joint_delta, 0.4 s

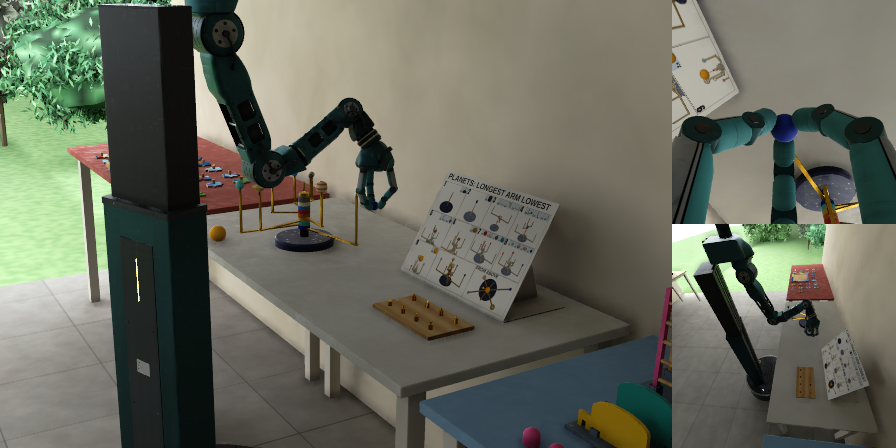R joints 20 13 110 -29 -93 -142, 438 -184 207, 0 -1 -100, -39 92 -1, 16, tips 0 -16 151, 14 8 151, -14 8 151. Torso joints 772. Base. Camera -1252 -1480 769, 73 62 -28, 65 -76 0

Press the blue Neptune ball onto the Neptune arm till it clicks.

R373568472457427541485t500519490i478486485m523486485 B500500500
